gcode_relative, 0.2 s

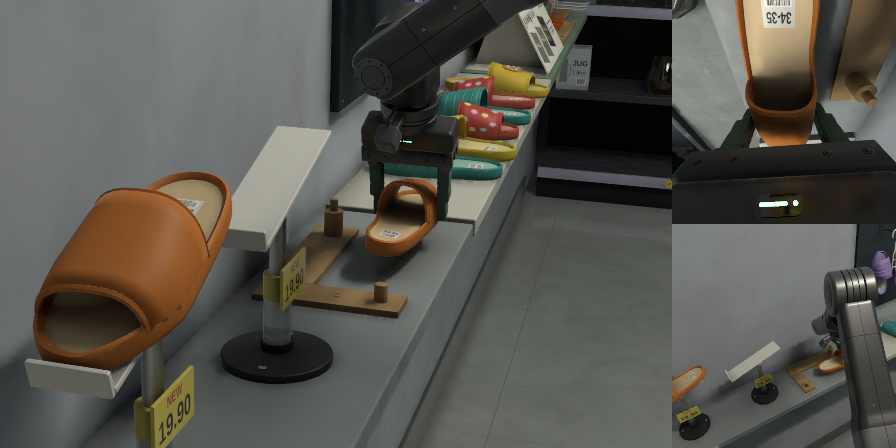R 233 -616 51, -17 -21 -96, 76 -64 0, 69. Camera 900 554 464, -41 -86 -31, -90 43 2

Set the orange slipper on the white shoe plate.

G91 G1 X7.7 Y13.6 Z31.2 A-0.7 B-2.3 C-8.6 S65.9
